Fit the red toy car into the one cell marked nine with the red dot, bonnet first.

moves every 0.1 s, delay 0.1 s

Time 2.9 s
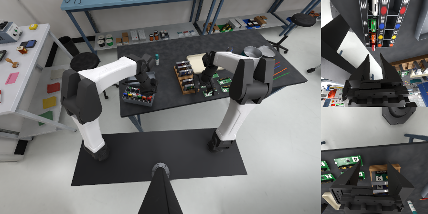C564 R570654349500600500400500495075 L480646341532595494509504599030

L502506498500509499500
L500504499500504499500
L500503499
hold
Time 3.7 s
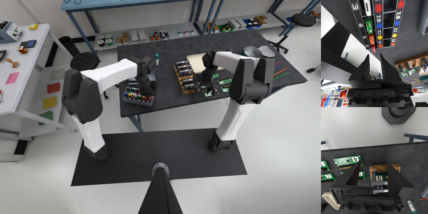C564 R570654349500600500400500495075 L481649341533594491519503598030

L500516500496498501500
L500511500
L501508500
L501506500
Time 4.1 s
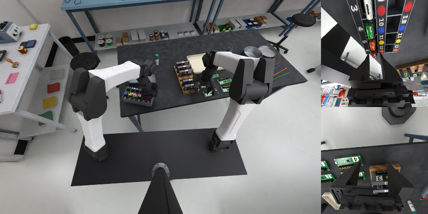C564 R570654349500600500400500495075 L481654341532594488518507598030

hold
hold
hold
L499504499499499501496
hold
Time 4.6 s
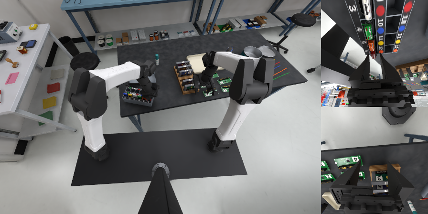C564 R570654349500600500400500495075 L481655341532594488518507598030

L499503499499500500496
L500502499499500500496
L500502499
L499502500500500500496
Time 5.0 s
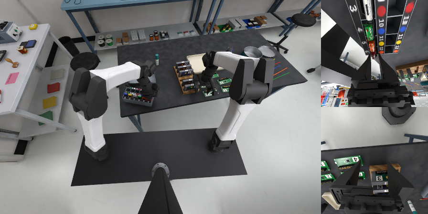C564 R570654349500600500400500495075 L481655341532594487517507598022

L501501500500500500500
L499501500500500500496
hold
L500501499500500500496
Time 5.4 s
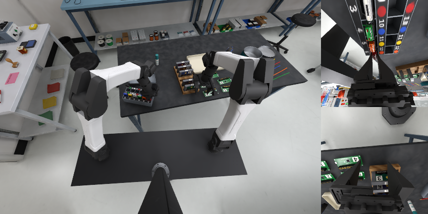C564 R570654349500600500400500495075 L481655341532594487517507598014

hold
L500501500500500500497
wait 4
L500496500
L500491500
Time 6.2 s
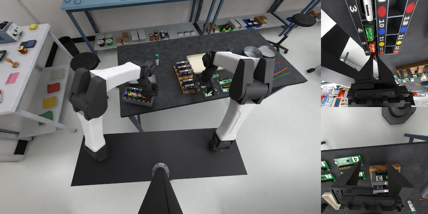C564 R570654349500600500400500495075 L481655341532594487517507598011

L500485501
L500480502500500500500
L501477501
L501474501
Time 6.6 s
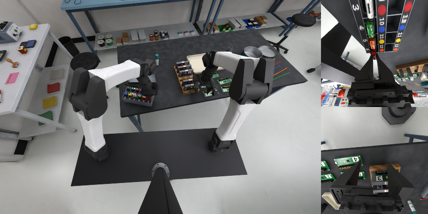C564 R570654349500600500400500495075 L481652341531594486517509598011

L500473501
L501473501
L501474507502500499500
L500475515503500499500
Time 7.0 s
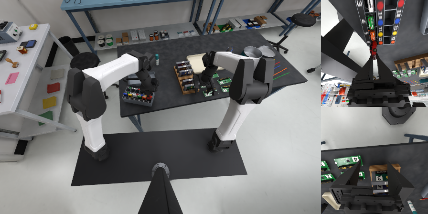C564 R570654349500600500400500495075 L481643341531594486517509598011

L494481523504500499500
L483490529504500499500
L468498527504500500500
L458502522504500500500
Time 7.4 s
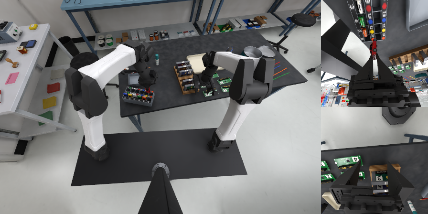C564 R570654349500600500400500495075 L479635349533594491517503598011

L459504514
L467504508
L478505505
L487506503
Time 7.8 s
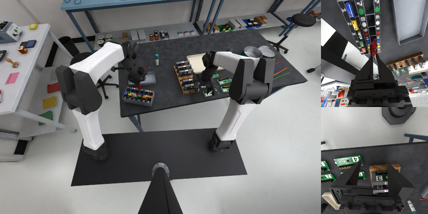C564 R570654349500600500400500495075 L464637355532594493517501598011

L494504502
hold
hold
hold
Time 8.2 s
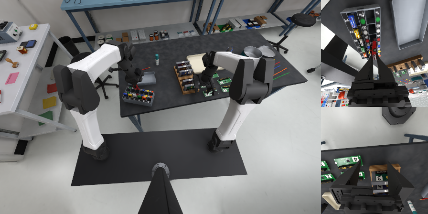C564 R570654349500600500400500495075 L460640356532595493517501598011

L500500500
L499504500
L499507500
L499507501
L500504501
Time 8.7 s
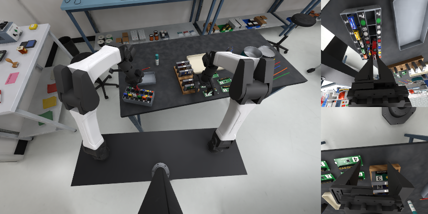C564 R570654349500600500400500495075 L460642356532595493517501598011

hold
hold
hold
L500500500
L500502500
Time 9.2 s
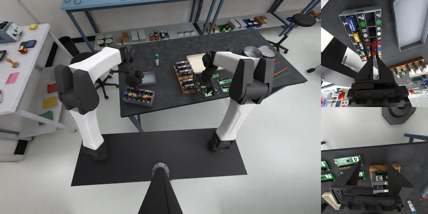C564 R570654349500600500400500495075 L460644356532595494517501598011

L500503501
L501503502
L501506502
L499509501
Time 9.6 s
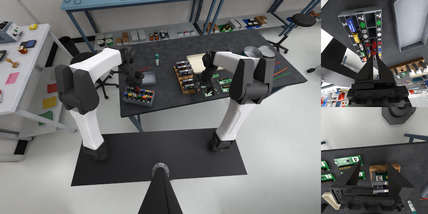C564 R570654349500600500400500495075 L460645356532595494518500598011

L500511500499500500500
L500511501498500500500
L500511502497500500500
L501511502497500500500
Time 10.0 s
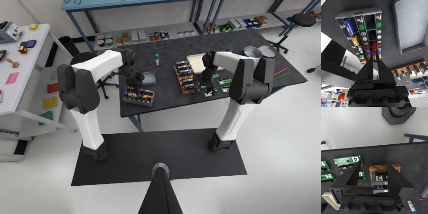C564 R570654349500600500400500495075 L459649356532595493517501598011

L501512503497500500500
L501513502
L501513502
L500511501
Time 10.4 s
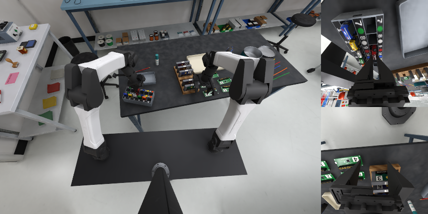C564 R570654349500600500400500495075 L460654357531594489518505598011

L499509501
hold
hold
L500506499499500500517
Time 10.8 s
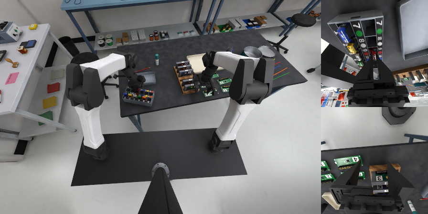C564 R570654349500600500400500495075 L460655357531594490518505598011

hold
L499506500
hold
L500500500
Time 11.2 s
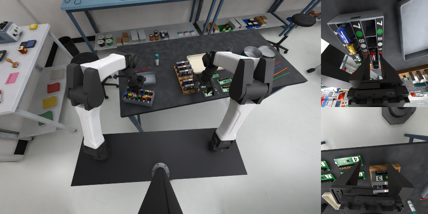C564 R570654349500600500400500495075 L460656357531594489518505598028

L501491500500500499500
L499480501
L496470503
L491464505501500500524
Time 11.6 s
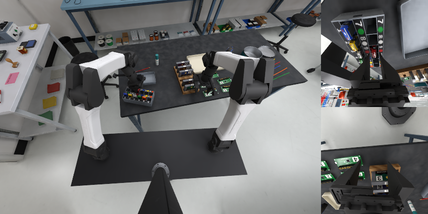C564 R570654349500600500400500495075 L459652357531594488518507598028

L487464506
L486469506502500499539
L488477505
L491486503
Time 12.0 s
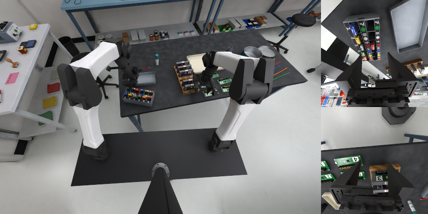C564 R570654349500600500400500495075 L455640359532594489518506598075

hold
L499497501500500500500
hold
hold
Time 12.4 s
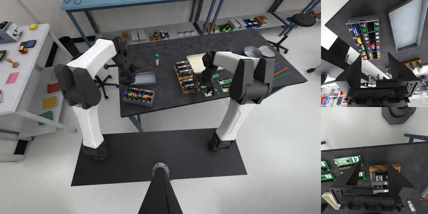C564 R570654349500600500400500495075 L453637359532594489518506598075

hold
hold
hold
hold
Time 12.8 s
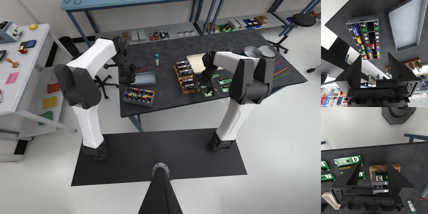C564 R570654349500600500400500495075 L453637359532594489518505598075

hold
hold
hold
hold
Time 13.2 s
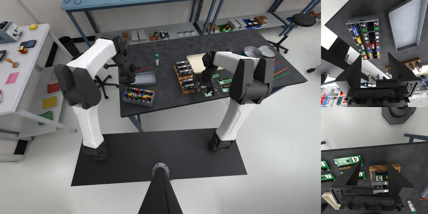C564 R570654349500600500400500495075 L453637359532594489518505598075

done
